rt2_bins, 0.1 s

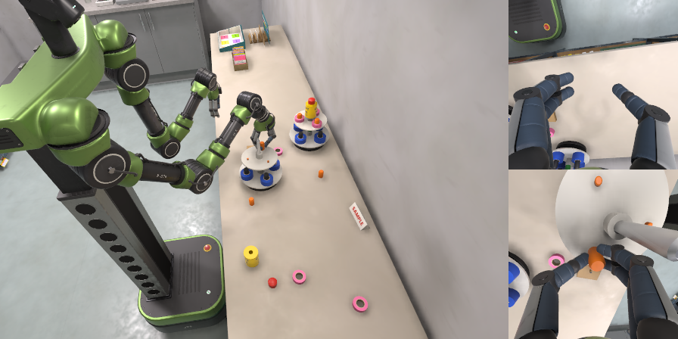R 534 162 154, -12 -7 -99, -95 -27 14, 9, tips 0 -13 142, 12 13 145, -12 14 145. L 344 491 133, 0 0 -100, 22 98 0, 56, tips 0 37 145, 12 -36 147, -12 -36 147. Base. Camera 439 -803 1044, 3 68 -73, 99 -13 -7

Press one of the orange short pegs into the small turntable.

0 128 128 128 128 128 128 255 128 129 127 128 129 129 128 129 129 128 128 128 128 128 128 140 128 128 128 128 128 128 128 128 128 128 128 128
